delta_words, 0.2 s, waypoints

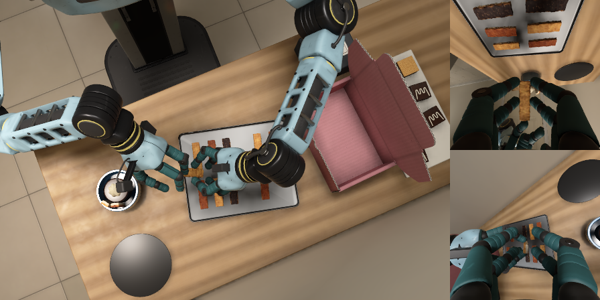R -94 852 57, 47 77 -43, -85 52 -2, 20, tips 19 -18 131, 19 18 131, -19 18 131, -19 -18 131. L -38 914 73, -63 78 -1, 3 1 -100, 15, tips 19 16 131, 19 -15 131, -19 -16 131, -19 16 131. Base. Camera 1060, 1 99 13, 100 -1 0

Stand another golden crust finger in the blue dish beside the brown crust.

R right 10 down 18 away 2 tipaway 0 close 7t500506500i500494500m500495500r500505500 L down 1 near 1 open 1t500500501i500499500m500502499r500496499 B500500500
